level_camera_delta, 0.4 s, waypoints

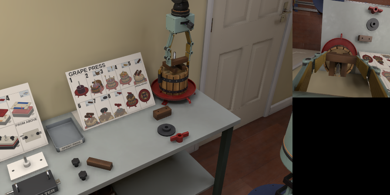R 155 675 1393, 0 100 -1, -87 -1 -49, 108. Base. Camera 1680, -1 55 84, 100 2 0

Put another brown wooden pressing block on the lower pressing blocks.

R504501508502498499489 B500500500
